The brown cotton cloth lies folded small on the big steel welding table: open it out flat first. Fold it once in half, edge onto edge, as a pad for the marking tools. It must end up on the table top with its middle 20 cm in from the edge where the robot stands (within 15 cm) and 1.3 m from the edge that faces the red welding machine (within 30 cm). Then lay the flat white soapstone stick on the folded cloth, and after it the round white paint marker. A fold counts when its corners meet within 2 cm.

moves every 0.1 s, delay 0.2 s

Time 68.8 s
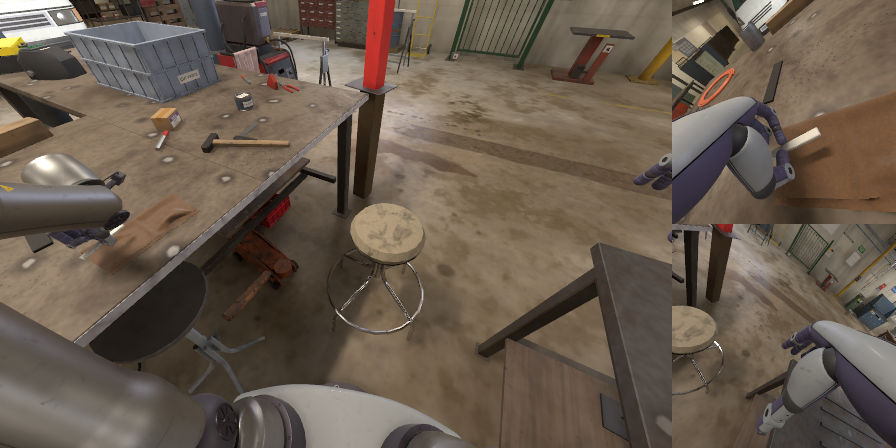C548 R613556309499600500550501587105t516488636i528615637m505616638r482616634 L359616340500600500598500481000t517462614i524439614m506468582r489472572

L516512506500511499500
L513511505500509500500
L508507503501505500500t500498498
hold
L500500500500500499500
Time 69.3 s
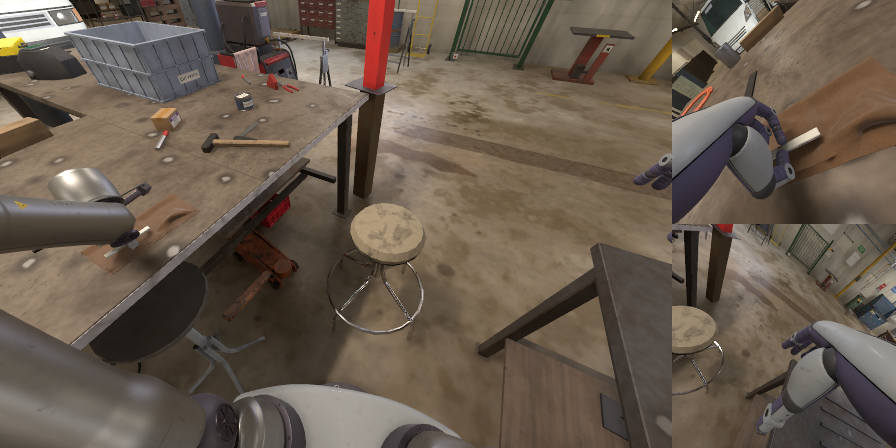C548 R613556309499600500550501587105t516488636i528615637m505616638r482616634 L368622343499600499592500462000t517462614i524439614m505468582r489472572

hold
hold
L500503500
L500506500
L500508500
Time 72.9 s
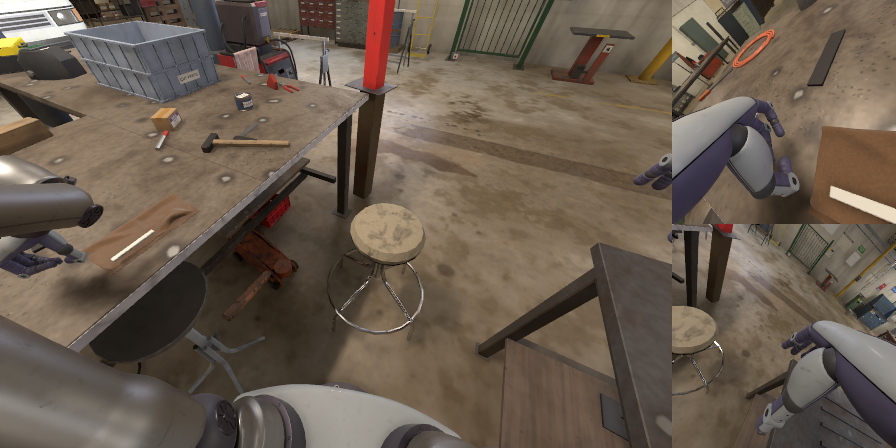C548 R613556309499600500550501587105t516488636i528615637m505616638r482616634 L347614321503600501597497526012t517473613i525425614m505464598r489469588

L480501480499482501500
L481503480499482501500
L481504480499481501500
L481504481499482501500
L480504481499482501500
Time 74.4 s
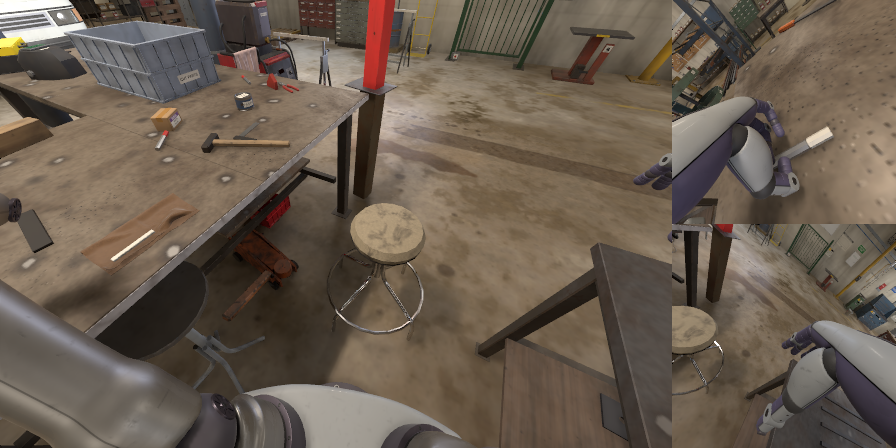C548 R613556309499600500550501587105t516488636i528615637m506616638r482616634 L320617293500600500542500591012t517473613i525425614m505464598r489469588

L500510500
L499519499
L499519499
L500512499
L500509500
L500508500
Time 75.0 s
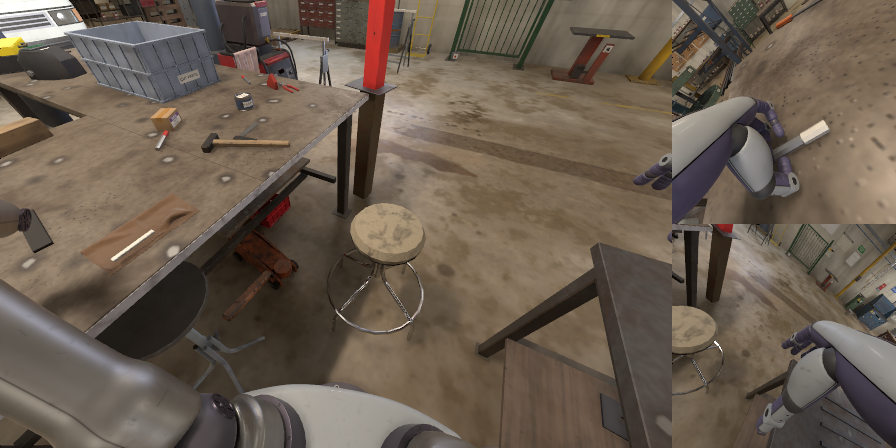C548 R613556309499600500550501587105t516488636i528615637m506616638r482616634 L320624293500600500542500591012t517473613i525425614m505464598r489469588

hold
hold
Lm500499501
hold
Lt500497499i500503500
L500501500t500495499i499505500m500500501
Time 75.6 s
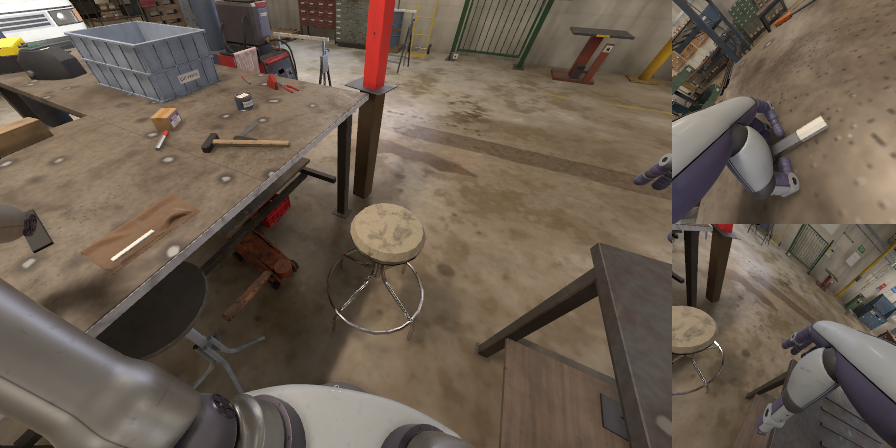C548 R613556309499600500550501587105t516488636i528615637m506616638r482616634 L320626293500600500542500591012t517473613i525425614m505464598r489469588

hold
Lt500497500i499505500
Lt500498500i499505500
Lt500498500i500505500
Lt500498500i500505500
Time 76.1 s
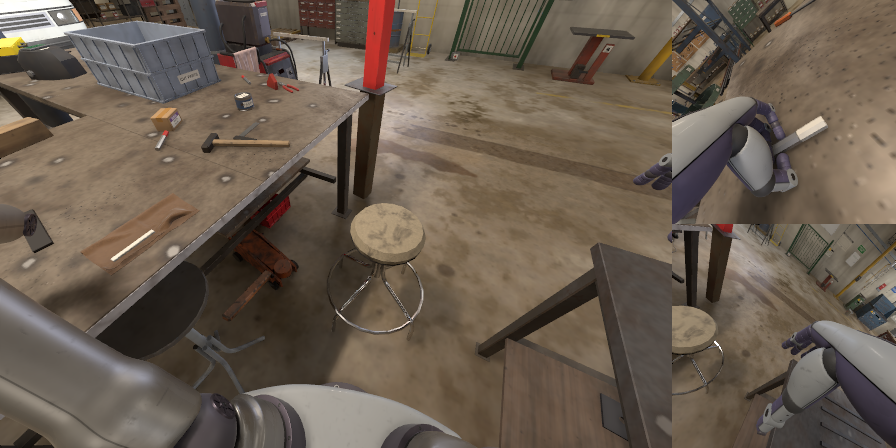C548 R613556309499600500550501587105t516488636i528615637m505616638r482616634 L320626293500600500542500591003t517468613i525432614m506464597r489469588

Lt500497500i500499500
Lt500497500
Lt500501500i500502499
Lt500499499i499505498m500501497r500501496
Lt501498499i500506498m500502495r500502495
Lt501497499m500502495r500501495
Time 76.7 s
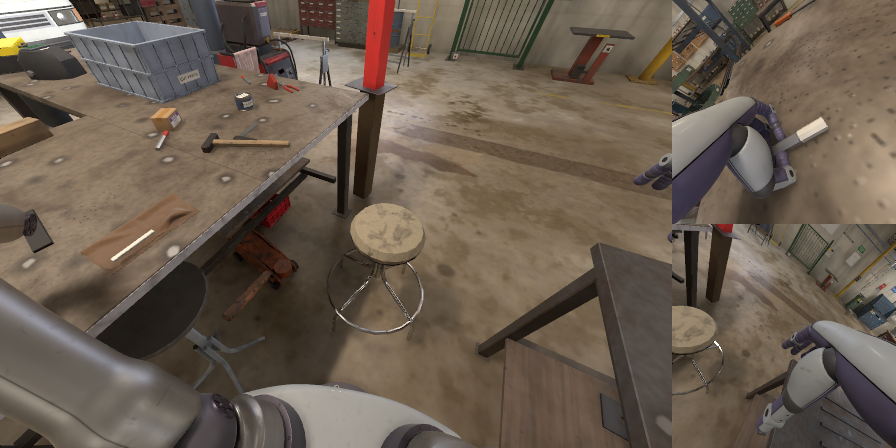C548 R613556309499600500550501587105t516488636i528615637m506616638r482616634 L320626293500600500542500591000t517465613i524434614m505464597r489469588

Lt501497499m500502495r500501495
Lt500497499m500502495r500501495
Lm500502495r500501495
Lm500501495r500501495
L500500500m500501495r500501495
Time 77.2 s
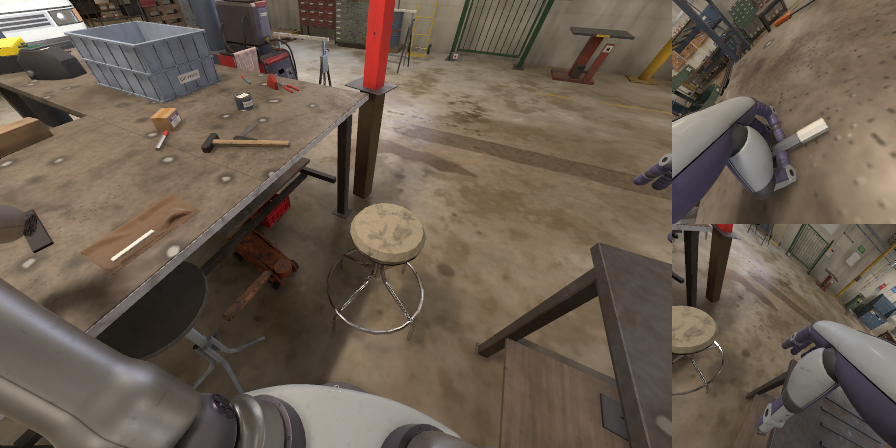C548 R613556309499600500550501587105t516488636i528615637m506616638r482616634 L320626293500600500542500591000t518464613i524436614m505467590r489471580

L500496500m500501495r500501495
L500492500m500501495r500500495
L500490500
L500490500m500499497
L500490500
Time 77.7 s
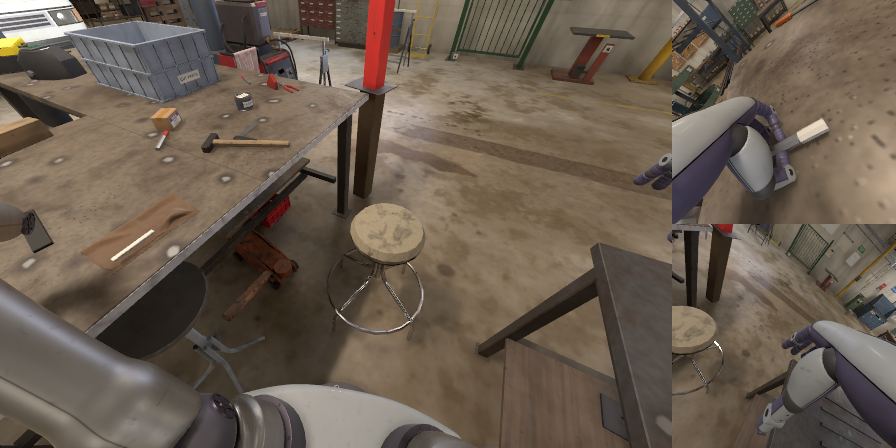C548 R613556309499600500550501587105t516488636i528615637m505616638r482616634 L320625293500600500542500591000t517463613i524436614m506469582r489473573

L500490500
L500494500
hold
hold
L505494507500505500500
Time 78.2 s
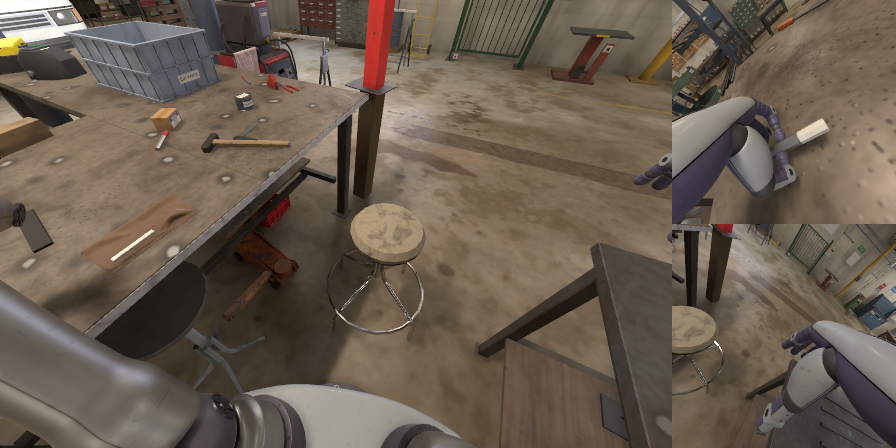C548 R613556309499600500550501587105t516488636i528615637m505616638r482616634 L320620293500600500542500591000t517463613i524436614m506468579r489472571

L510488516500510500500
L514487521500514500500
L516491524500516500500
L518495525500517500500
L518498526500519500500
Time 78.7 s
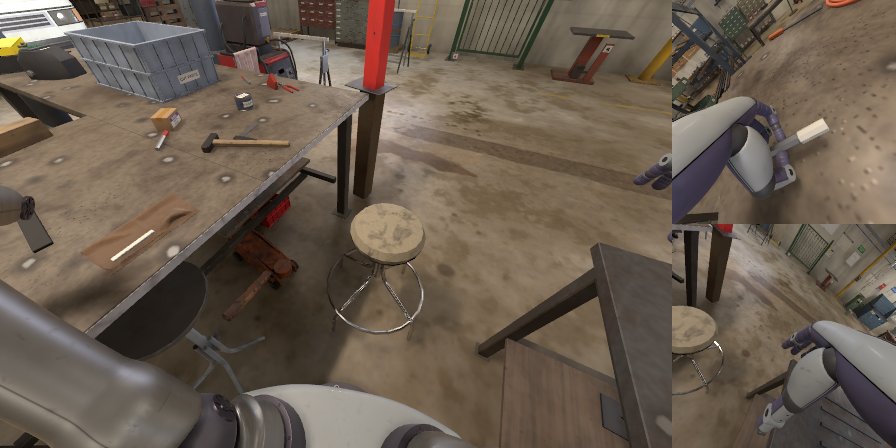C548 R613556309499600500550501587105t516488636i528615637m505616638r482616634 L323616298500600500553500585000t517463613i524436614m506468579r489472571

L519500526500519500500
L519500526501519500500
L519500525501518499500
L519499525501519499500
L518500526500519500500
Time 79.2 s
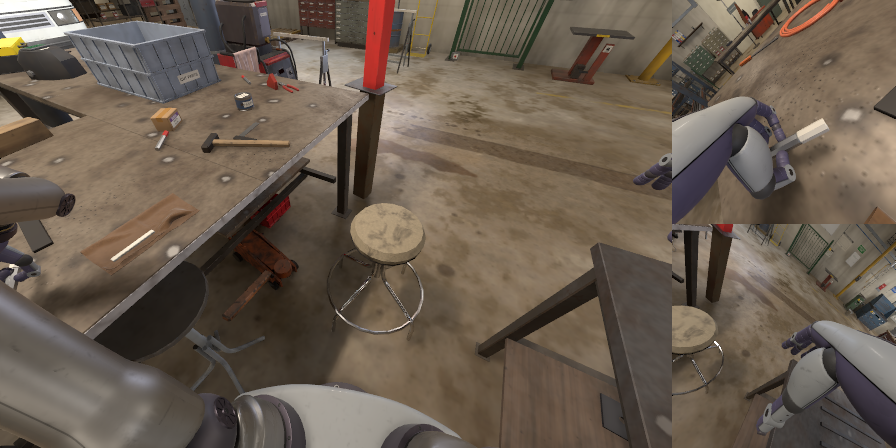C548 R613556309499600500550501587105t516488636i528615637m505616638r482616634 L333615312500600500579501562000t517463613i524436614m506468579r489472571

L519500526500518500500
L518500526501518500500
L518500526501518500500
L518500525500518499500
L519500526500519499500
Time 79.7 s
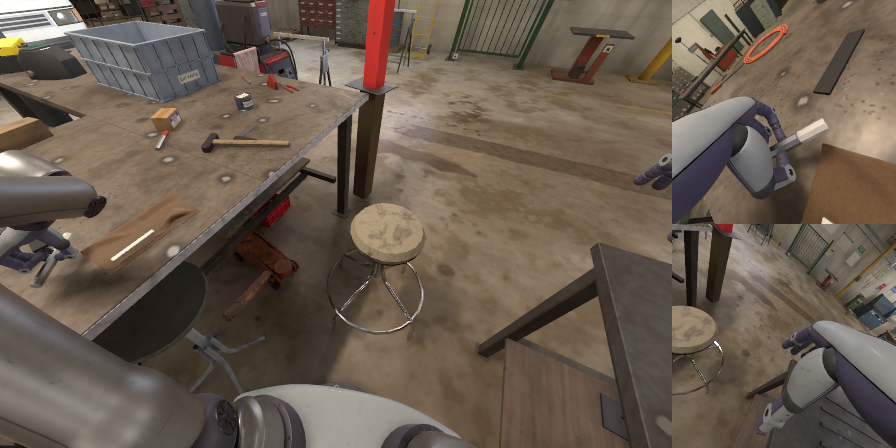C548 R613556309499600500550501587105t516488636i528615637m505616638r482616634 L343615326500600500595500531000t517463613i524436614m506468579r489472571

L519499526501519500500
L519500526501519500500
L518500525500518500500
L517501525500518500500
L516505523501516499500
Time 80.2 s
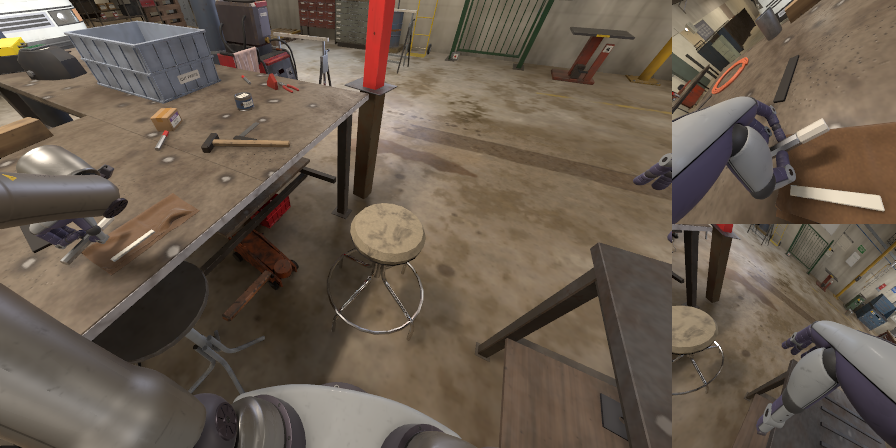C548 R613556309499600500550501587105t516488636i528615637m505616638r482616634 L354615340500600500600500496000t517463613i524436614m506468579r489472571

L514510520501515499500
L511514517500513500500
L508516513500510500500
L505515509501507499500
L502511504
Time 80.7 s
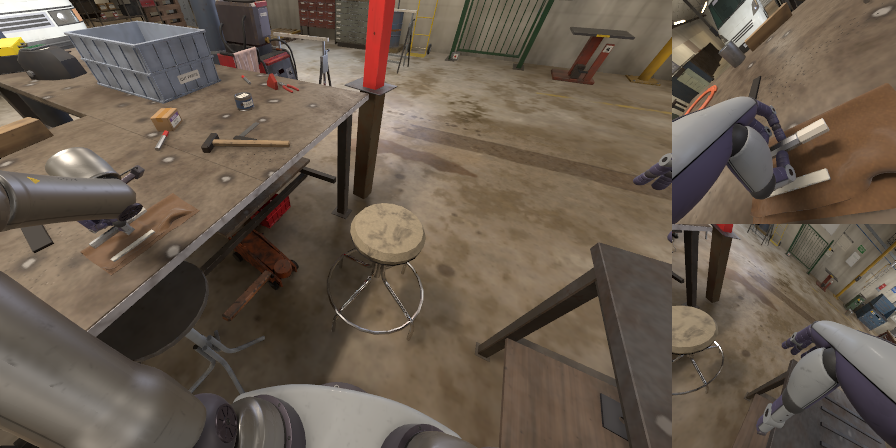C548 R613556309499600500550501587105t516488636i528615637m506616638r482616634 L361618351500600500595500469000t517463613i524436614m506468579r489472571

L501509501
L500508500500500500500
hold
hold
L500500500
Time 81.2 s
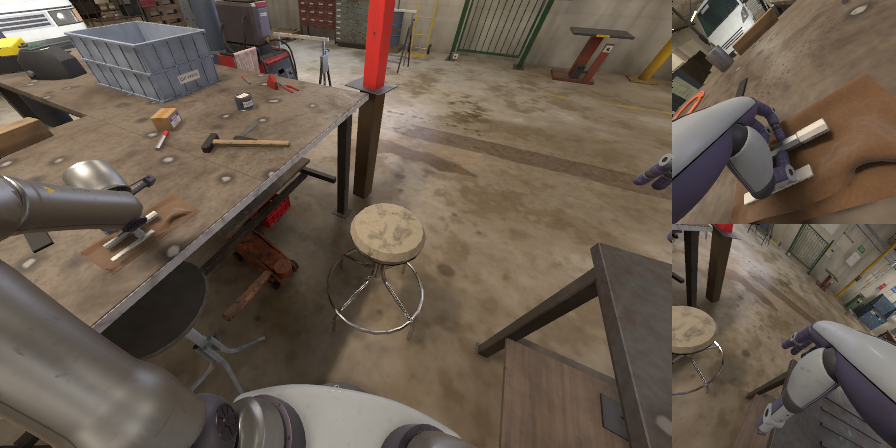C548 R613556309499600500550501587105t516488636i528615637m506616638r482616634 L363625354500600500592500462000t517463613i524436614m506468579r489472571

hold
Lt500499499i500503498m500500499
L500501500i500501499m500500499
Lt500501500i500499500m500500501
Lt500502500i500499500m500500501
L500498500t500503501i500498500
L500489500t500503501
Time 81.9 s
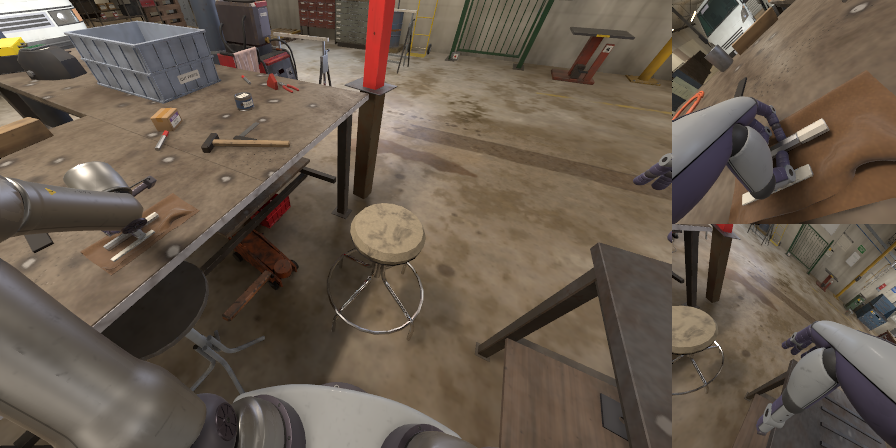C548 R613556309499600500550501587105t516488636i528615637m506616638r482616634 L363626354500600500592500461000t517464613i524434615m506468579r489472571

L501478499t500505500i500494499m500500503r500500503
L504472496500502500500t500509501i501490500m500498510r500499510
L509471491499504500500t500510503i501485501m500498510r500499510
L518470483499507499500t500514510i501484512m500497510r500498510
L525469475499510498500t500515517i501483522m500498509r500498508
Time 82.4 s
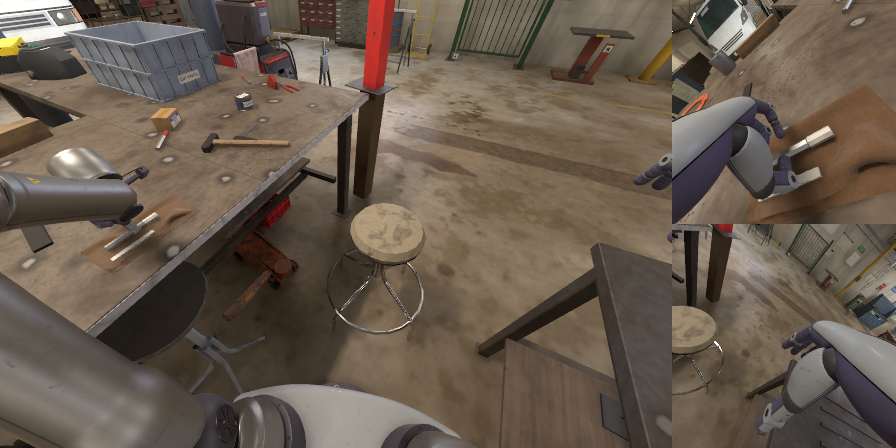C548 R613556309499600500550501587105t516488636i528615637m505616638r482616634 L364616353500600500592500460010t517473614i525425615m506467586r489472577

L529469470499512498500t495519518i501487519m500498508r500498506
L531468469498512498500t497518512i501484511
L531468469498512497500t500518506i501485504
L530470470498512497500t501516500i501487501r500500501
L525474475498510498500t503510499i501491499
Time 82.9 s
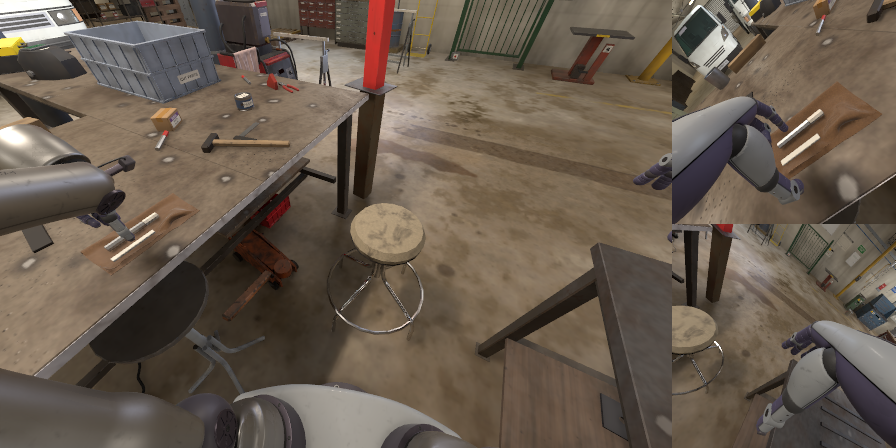C548 R613556309499600500550501587105t516488636i528615637m506616638r482616634 L379599339503600498582497443051t514499636i527399638m506464598r489469587

L519480481498507498500t501505499i500494499
L511489489499504498500
hold
Li500499500
L500500500
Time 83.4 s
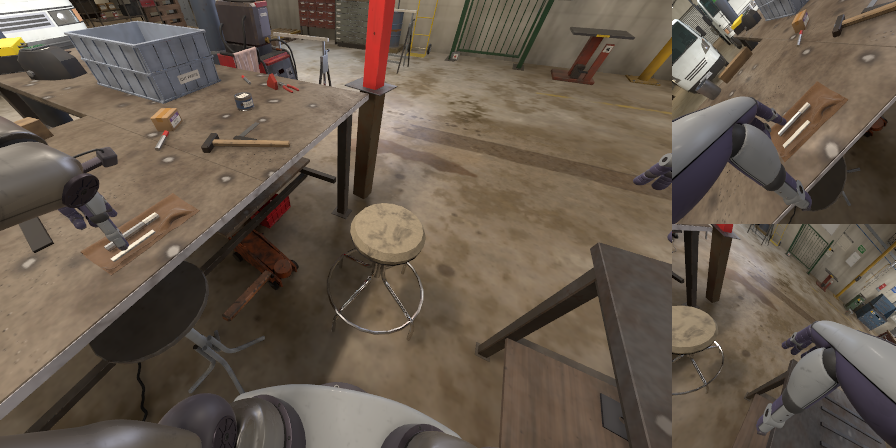C548 R613556309499600500550501587105t516488636i528615637m506616638r482616634 L389589329505600496573493432070t516512636i528386638m505464598r489469588

hold
hold
hold
hold
hold
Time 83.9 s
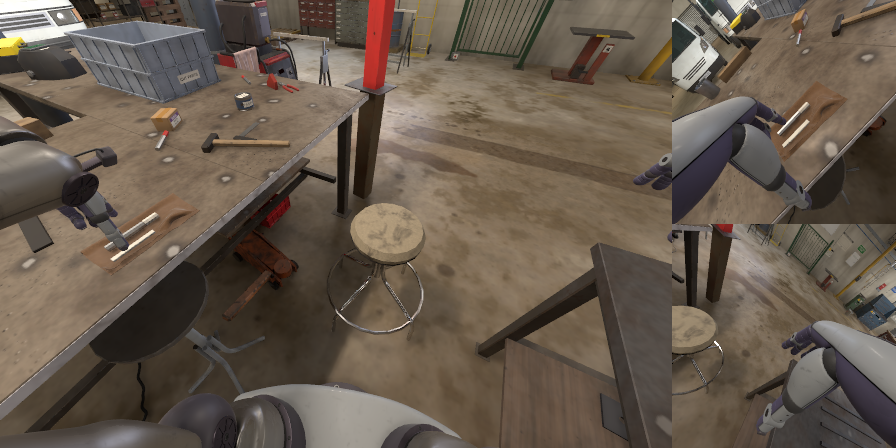C548 R613556309499600500550501587105t516488636i528615637m506616638r482616634 L389589329505600495573493432071t516512636i528386637m506464598r489469588

hold
hold
hold
hold
hold
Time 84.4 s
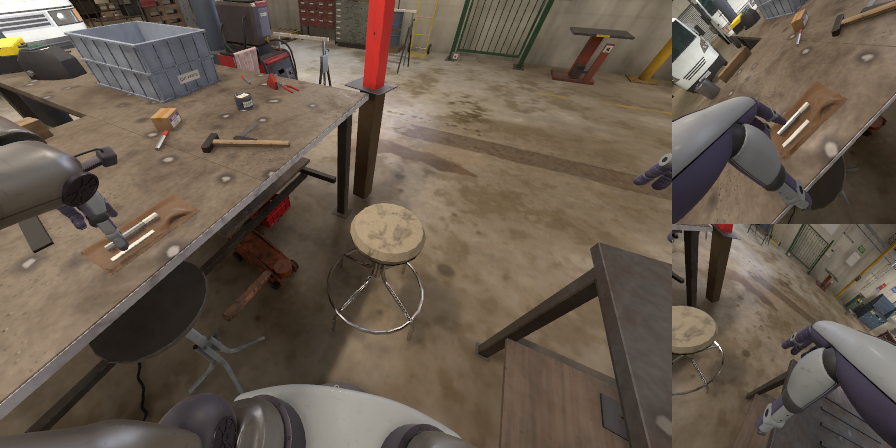C548 R613556309499600500550501587105t516488636i528615637m506616638r482616634 L389589329505600495573493433071t516512636i528386637m505464598r489469588

done
